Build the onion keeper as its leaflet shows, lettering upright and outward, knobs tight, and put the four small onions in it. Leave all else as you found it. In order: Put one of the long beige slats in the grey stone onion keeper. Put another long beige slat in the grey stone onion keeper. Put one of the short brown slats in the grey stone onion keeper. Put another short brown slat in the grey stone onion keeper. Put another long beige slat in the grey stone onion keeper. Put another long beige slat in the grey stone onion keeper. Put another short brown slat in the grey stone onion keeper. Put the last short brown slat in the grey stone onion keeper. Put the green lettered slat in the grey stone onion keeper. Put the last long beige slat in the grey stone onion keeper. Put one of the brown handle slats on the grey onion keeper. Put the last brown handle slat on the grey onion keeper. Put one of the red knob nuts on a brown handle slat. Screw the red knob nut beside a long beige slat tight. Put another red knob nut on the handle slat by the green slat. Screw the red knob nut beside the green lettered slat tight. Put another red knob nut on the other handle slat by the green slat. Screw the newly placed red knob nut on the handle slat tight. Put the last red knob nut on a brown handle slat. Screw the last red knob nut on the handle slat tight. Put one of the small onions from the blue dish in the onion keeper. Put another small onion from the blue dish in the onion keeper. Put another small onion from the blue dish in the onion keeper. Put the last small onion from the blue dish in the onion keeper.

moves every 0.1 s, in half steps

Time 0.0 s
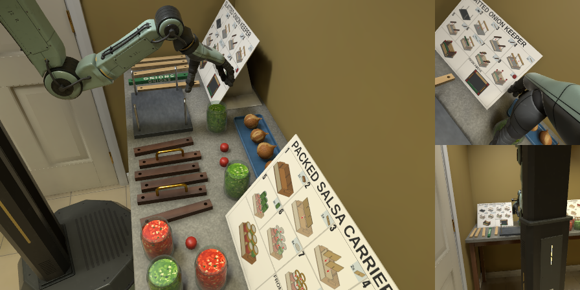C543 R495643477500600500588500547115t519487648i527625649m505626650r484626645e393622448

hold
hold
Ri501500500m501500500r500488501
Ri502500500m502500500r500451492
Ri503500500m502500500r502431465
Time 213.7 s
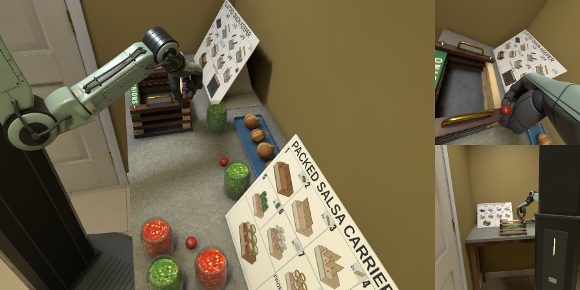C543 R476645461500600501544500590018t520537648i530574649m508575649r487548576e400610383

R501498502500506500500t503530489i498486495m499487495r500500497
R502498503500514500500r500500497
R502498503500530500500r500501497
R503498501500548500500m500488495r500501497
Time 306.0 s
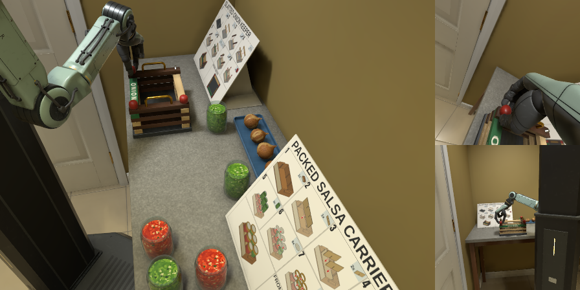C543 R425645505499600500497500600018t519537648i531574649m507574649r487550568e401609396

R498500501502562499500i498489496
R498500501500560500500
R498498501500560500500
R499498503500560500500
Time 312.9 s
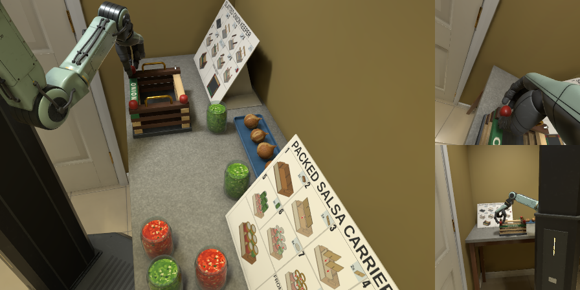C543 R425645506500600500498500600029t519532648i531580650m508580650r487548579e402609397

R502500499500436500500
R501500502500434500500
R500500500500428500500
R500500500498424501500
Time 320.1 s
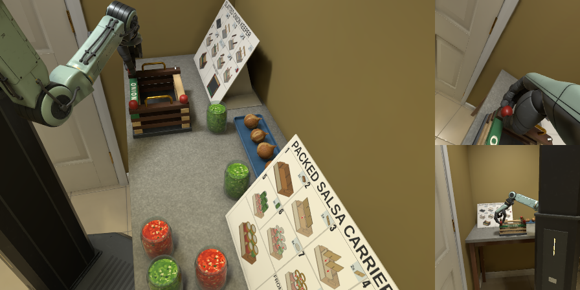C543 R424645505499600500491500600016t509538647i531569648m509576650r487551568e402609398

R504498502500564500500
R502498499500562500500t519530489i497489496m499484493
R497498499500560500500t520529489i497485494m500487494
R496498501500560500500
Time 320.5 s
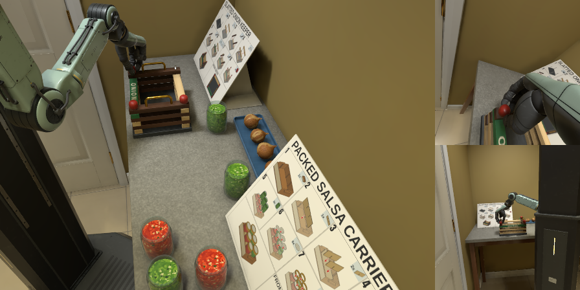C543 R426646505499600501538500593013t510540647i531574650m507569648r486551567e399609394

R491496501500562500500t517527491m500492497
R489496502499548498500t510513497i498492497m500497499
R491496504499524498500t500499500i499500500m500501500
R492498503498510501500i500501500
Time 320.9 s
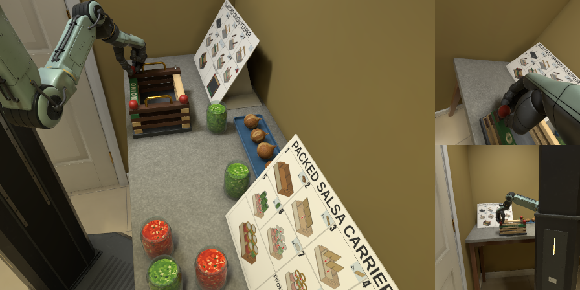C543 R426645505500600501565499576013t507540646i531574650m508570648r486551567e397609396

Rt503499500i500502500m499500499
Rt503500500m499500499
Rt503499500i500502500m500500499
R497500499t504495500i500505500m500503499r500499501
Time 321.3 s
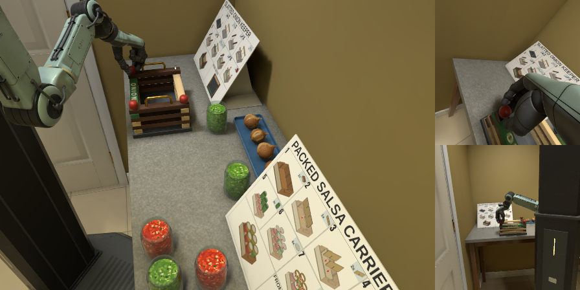C543 R425645506499600501567500574020t508537647i531576650m507574648r486551567e397609397

Rt509492501i500506500m501508500r500498506
Rt510493502m501509501r501497508
R500498500t506497502i499502500r501498508
R500486500m500501501r500500506
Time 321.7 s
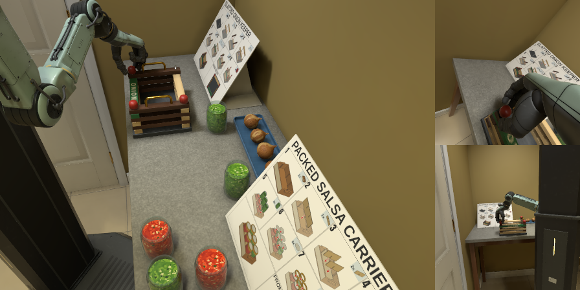C543 R425645506499600501567500574035t518529648i531582650m508583649r487548575e397609397

R500468500t501501500
R501444497t501501500r500500502
R504426492t501499500i500502500m500501500
R516432470497502499500t500497500i500503500m500503500r500500501
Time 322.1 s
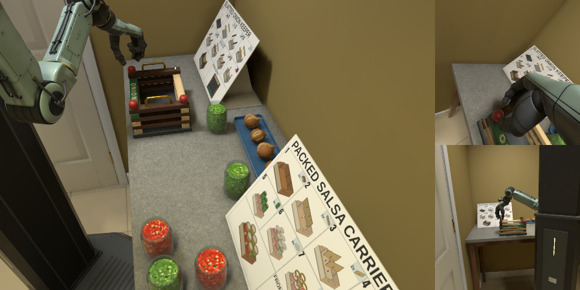C543 R425633505499600501567500574034t519529649i530583650m508582650r486548579e398608400

R531450446
R544470425497504499500
R554480411496506498500
R555484406496506498500
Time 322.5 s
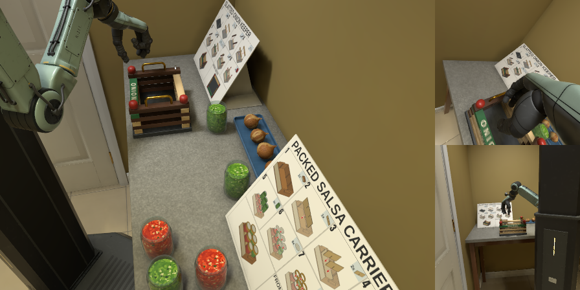C543 R434625490500600500569500572039t519527649i530585650m508585650r486548580e398610392

R555484406494506499500
R554486407493504497500
R552488405493504497500
R553492403494506499500
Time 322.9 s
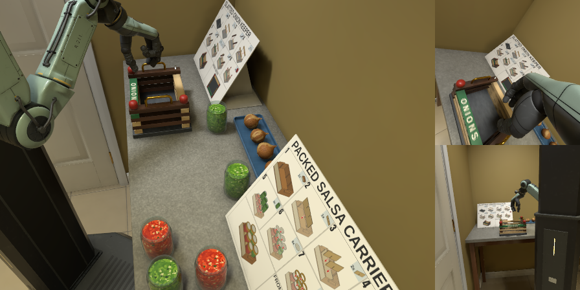C543 R445622471501600497571501570040t519527649i530585650m508585650r486548580e396611381

R552492401496506498500
R550492402495506496500
R549494403495506496500
R548496406495506496500
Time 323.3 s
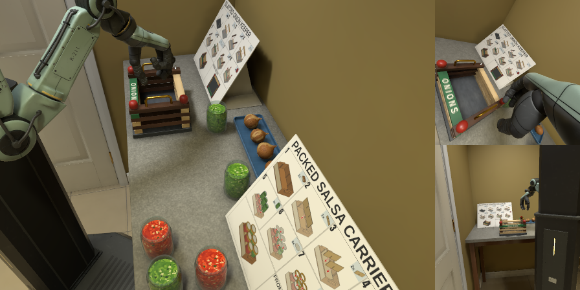C543 R457620447502600495575502566040t519527649i530585650m508585650r486548580e390610373

R546496410493506497500
R542498412494506499500
R540500416496504498500
R539502417495504496500
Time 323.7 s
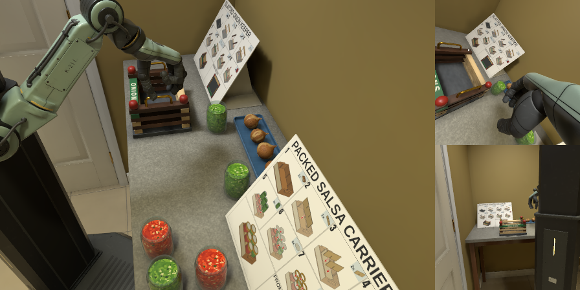C543 R467619427503600492577502564040t519527649i530585650m508585650r486548580e384610372

R537502415495506496500
R537500415496506498500
R537502415494506499500
R539504414493506497500
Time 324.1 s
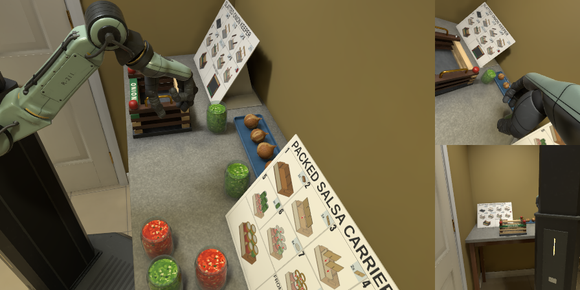C543 R475619408504599490580503560040t519527649i530585650m508585650r486548580e382610376

R538506412
R536508409496504498500
R535508405495506496500
R537510401493506497500
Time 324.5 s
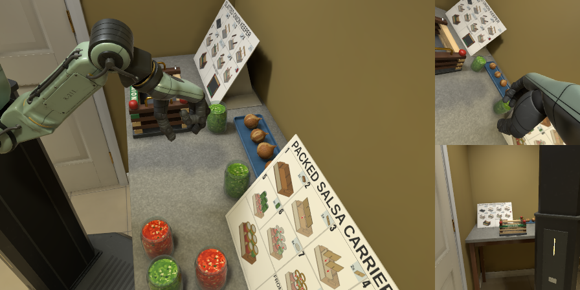C543 R483621388506599488582502558040t519527649i530585650m508585650r486548580e386610380

R539512400494506499500
R539512400494506499500
R537514396493506497500
R534516396495506496500
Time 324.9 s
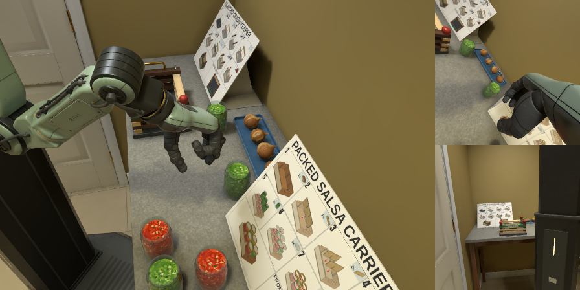C543 R491624365507599485584502554040t519527649i530585650m508585650r486548580e396611379

R533518397496506498500
R533518397494506499500
R534518399493506497500
R533520397495506496500
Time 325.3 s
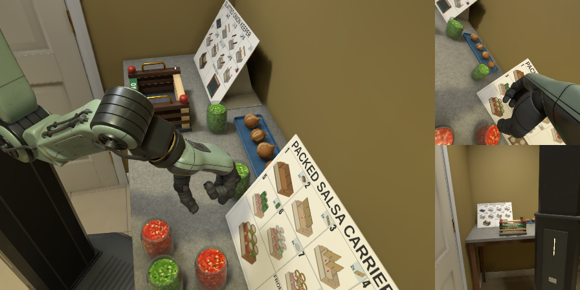C543 R498628342508598482586502551040t519527649i530585650m508585650r486548580e406610372

R531522398495506496500
R528522397495506496500
R526524399496506498500
R526526399496506498500
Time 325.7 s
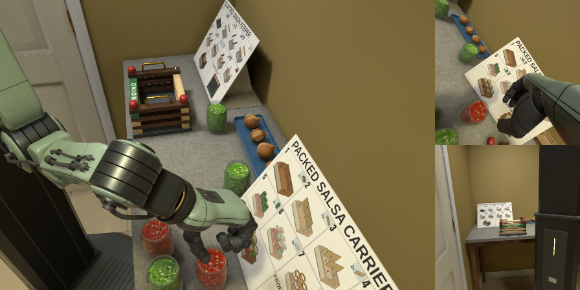C543 R504633319509598480588501547040t519527649i530585650m508585650r486548580e414608363

R526528401493506497500
R525528407
R520528425496504498500
R512524453
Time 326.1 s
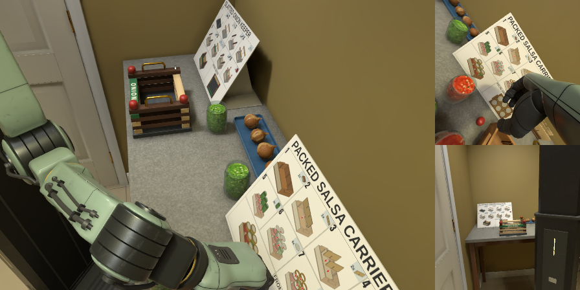C543 R509638300510597478589501545040t519527649i530585650m508585650r486548580e421604353

R506516479496502498500
R502506496
R501502502
hold
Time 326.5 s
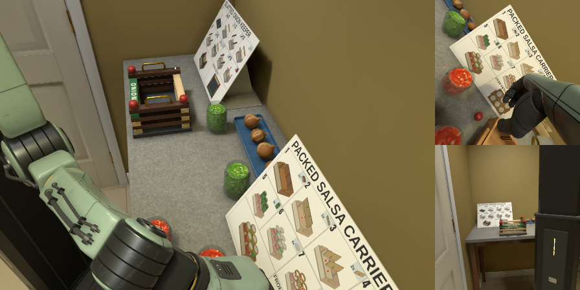C543 R510641296511597476590501543040t519527649i530585650m508585650r486548580e421604352

hold
R500514500
R501530502
R501552502
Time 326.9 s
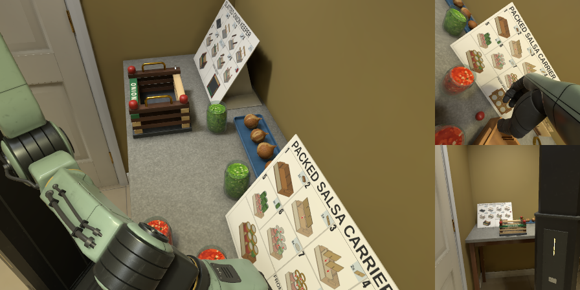C543 R510645296510597476590501543040t519527649i530585650m508585650r486548580e420604353

R501568502
R501574502
R500568500
R500550500
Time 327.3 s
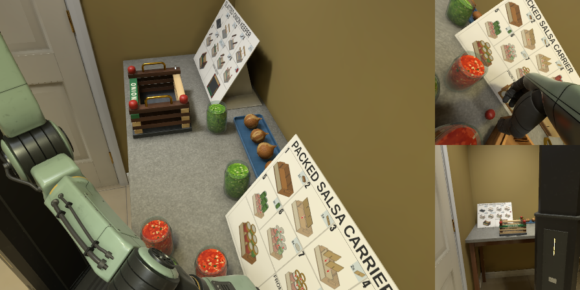C543 R511658296510597476590501543040t519527649i530585650m508585650r486548580e420604354

R500530500
hold
hold
R500500500
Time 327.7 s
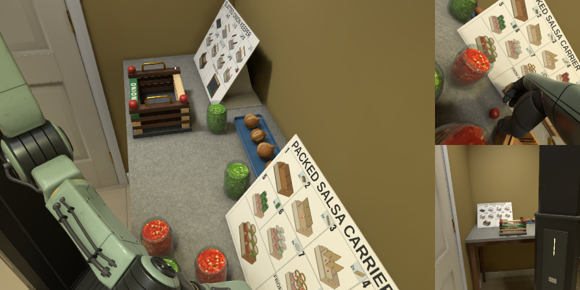C543 R511664296511597476590501543040t519527649i530585650m508585650r486548580e419604354

hold
R500502500
R500514500502500499500
R498528501
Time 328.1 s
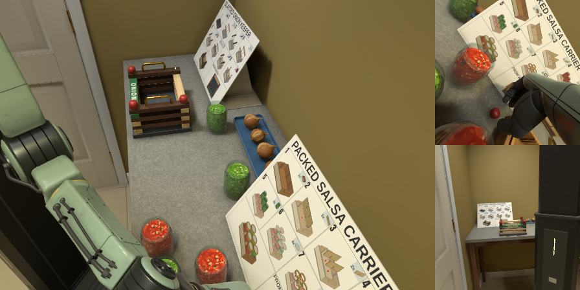C543 R511665296511597477590500543040t519527649i530585650m508585650r486548580e420604353

R497534499
R499536498
R500530500
R500520500
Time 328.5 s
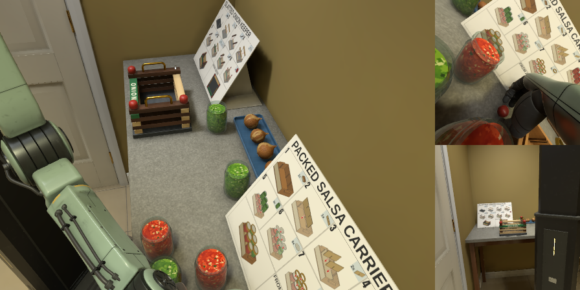C543 R510673296511597477590500543040t519527649i530585650m508585650r486548580e420604353

hold
R498502501
Rt501503500i500499500m500499500
Rt501506500i500495500m500495500
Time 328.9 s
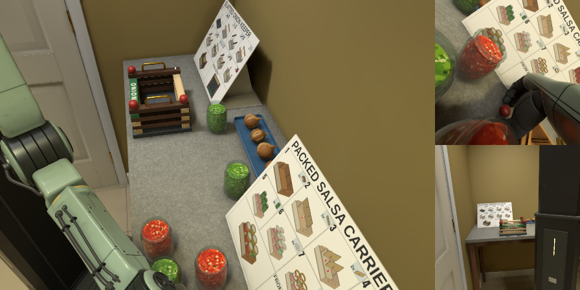C543 R510674296511597477590500543039t519527649i530585650m508585650r486548580e420604353

R500502500i500492500m500492500
Rt500505500i500495500m500495500
Rt500504500i500495500m500495500
Rt500504500i501496500
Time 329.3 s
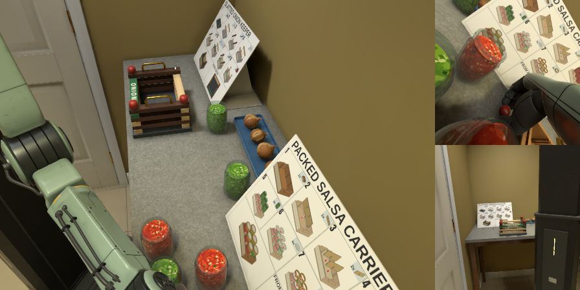C543 R510674296511597477590500543025t520534649i530579650m508578650r486548580e420604353

Rt499500500i500499500m501500500
Rt501514496i499494498m500494497r500500498
Rt503528490i498487495m499487494r500500496
Rt504533487i498484494m499484493
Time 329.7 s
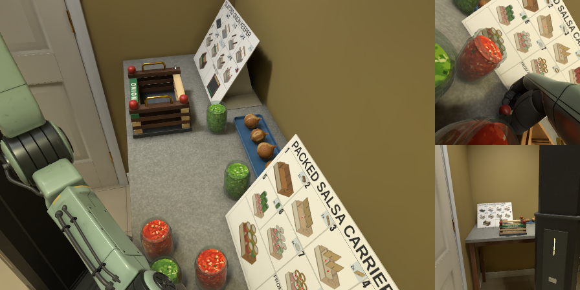C543 R510674296511597477590500543020t520537648i530577650m508576649r486549578e420604353

Ri498484494r500500496
Rt503532487i498482494m499484493r500500497
Rr500500497
Rt503529488i498484495m500486494r500501497
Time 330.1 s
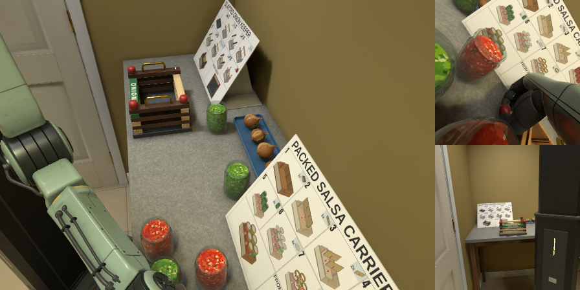C543 R510674296511597477590500543017t520539648i531576649m507574648r486549573e420604353

Rt503527490i497485495m501488495r500501497
R500498500t502523492i497487496m500490496r500501497
R500486500t502522492m500490496r500501497
R500468500t501515496i499490498m500494498r500501497
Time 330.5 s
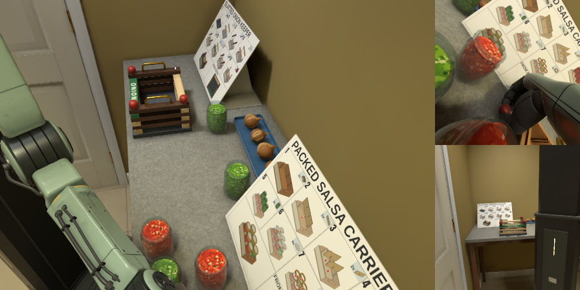C543 R510673296511597477590500543018t520539648i530577650m507574649r486550569e420604353

R500442500t500512497i499492498m500495499r500501498
R501422502t500511497m500495498r500501499
R498418511
R494426528502498499500
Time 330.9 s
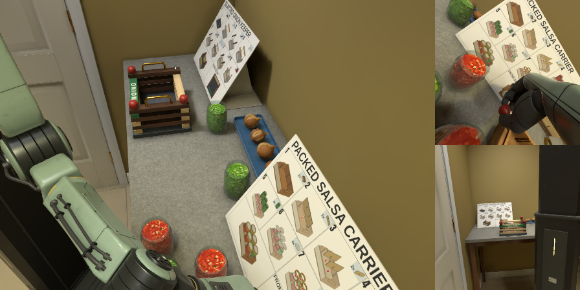C543 R510657297511597477590500543019t520537648i531576650m508575649r486551567e419605354

R488444554503496501500t501514496
R483458579503494501500t501516495i498491497m500494497
R479468595503494501500
R480470600504494499500t501517495m500493498
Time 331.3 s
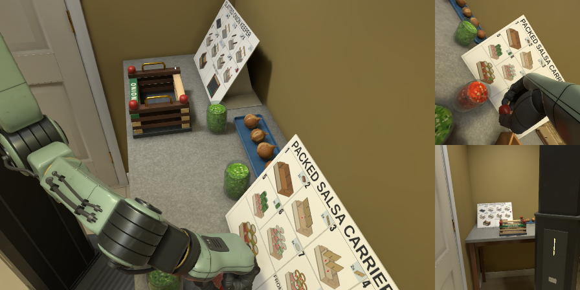C543 R507647313513597478589499546019t520538648i530576650m508575649r486551567e412608363

R478472601504494499500t501519494i499489497m500492498
R478474601506492501500t501521493i499488496m500491497
R478476601506490501500t501520493
R479478603504490499500t501518494i498490496m500492496
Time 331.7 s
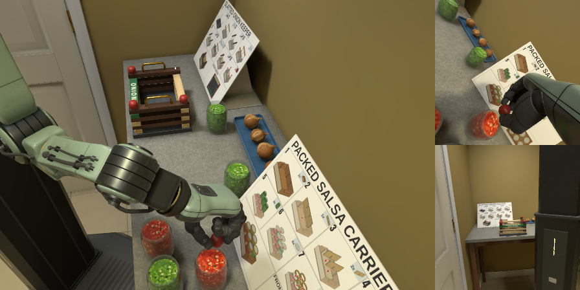C543 R502641335514597481586498551018t520538648i532576650m508575649r486551567e403610373

R477480604503488501500t502517495i498490497
R477480604503486501500m500493497
R479480603504486499500t502519494m500492497
R478480601506486501500i498489497
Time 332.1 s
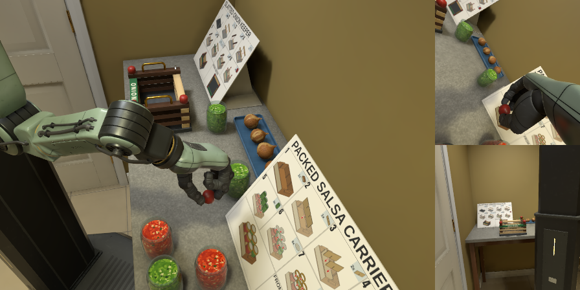C543 R497636358516597484581497559018t520538648i531576650m508575649r486551567e394611380

R478482601504484502500
R477486604503484501500
R477488604503482501500
R477488604503480501500t502517495
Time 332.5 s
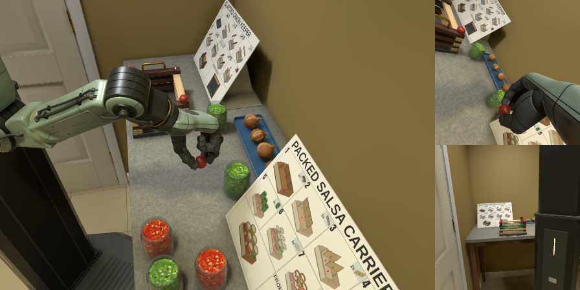C543 R492632381516598486573497568018t520538648i531576650m508575649r486551567e387610381

R477488604504480499500
R477490604504480499500
R477492604503478501500
R477494604503478501500t501516495i498490497m500493497
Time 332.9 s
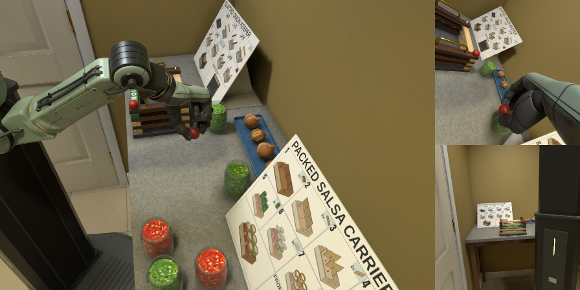C543 R487630404518598489562497579019t520538648i531576650m508575649r486551567e384610378

R479494605503476501500
R479496605503476501500
R479498605502476499500
R479500605502476499500
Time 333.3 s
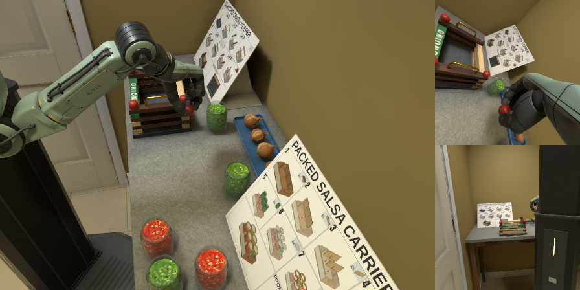C543 R482629427520598492547497588019t520538648i531576650m508575649r486551567e388610377

R477500606503476501500
R477502606503476501500
R479504605502476499500
R477506604502474499500
